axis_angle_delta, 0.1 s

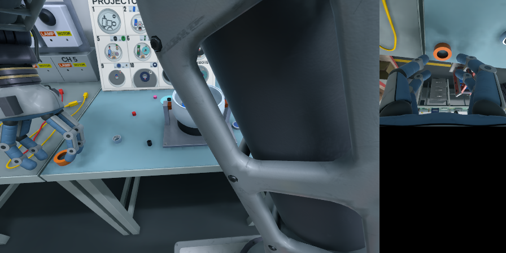R 538 467 798, -39 -8 -92, 20 -98 0, 53, tips 18 -34 147, 18 35 147, -18 34 147, -18 -34 147. Base. Head -4 43. Camera 317 184 1071, 73 -5 -68, -7 -100 0

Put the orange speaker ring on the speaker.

position: 0.0 0.0 -1.1; rotation: 0.64 -0.72 -0.26 0.1; gripper: 3.8; thumb: 0.0 0.5 -0.1; index: 0.0 -0.7 -0.1; middle: 0.0 -0.7 -0.1; ring: 0.0 0.7 -0.1
base: 0.0 0.0 0.0
head: -0.1 0.0
